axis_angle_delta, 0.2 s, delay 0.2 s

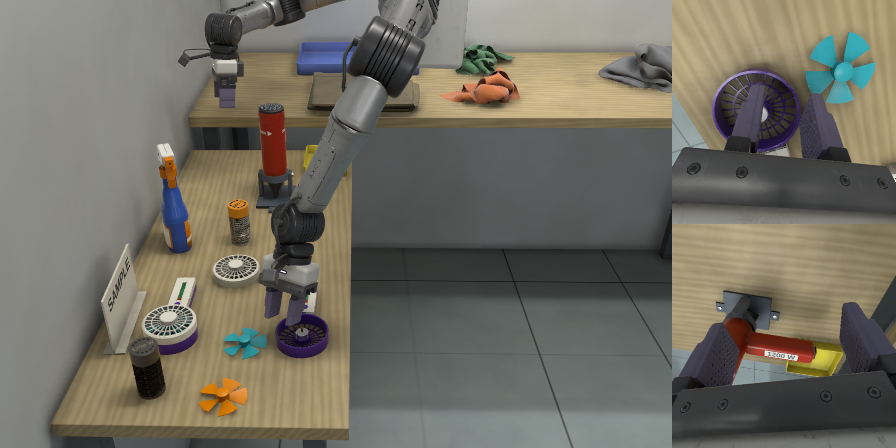R 504 51 242, 6 11 -99, 39 -92 -8, 94. L 240 704 73, 14 34 -93, 92 -39 0, 35. Base. Camera 33 1632 830, 10 -85 -51, -99 -11 -1

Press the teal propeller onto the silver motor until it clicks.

right position: 0.0 0.0 0.0
left position: 7.2 1.6 -0.4; rotation: -0.12 0.03 -0.99 6.4
base: 0.0 0.0 0.0
